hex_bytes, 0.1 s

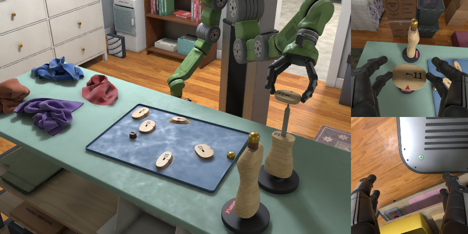R -7 1180 1847, 0 100 0, 51 0 -86, 126, tips 18 -74 147, 18 74 147, -18 74 147, -18 -74 147. L 305 524 984, -37 71 -60, -85 -1 52, 87, tips 18 51 147, 18 -51 147, -18 -43 148, -18 44 147. Base. Camera 1627, -1 52 85, 100 1 0

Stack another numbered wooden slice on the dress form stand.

8008008008008008000008008008008008008008008008008008008007E37E9816800800800505800800800800800800800800800800800800800800800
